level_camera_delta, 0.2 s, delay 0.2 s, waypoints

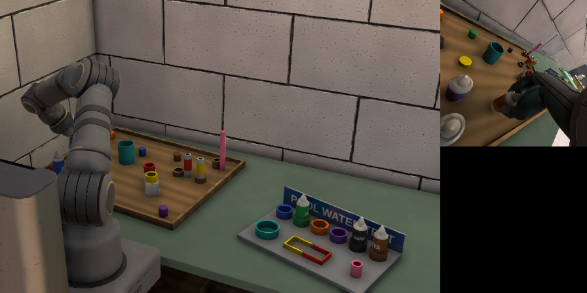R -349 750 1456, 0 100 0, 98 0 21, 25, tips 13 20 104, 20 58 105, 5 58 105. Base. Camera 1692, 1 44 90, 100 -2 0

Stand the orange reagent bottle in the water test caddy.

R500492500500501500484t500510497i499496499m500494498 B500500500
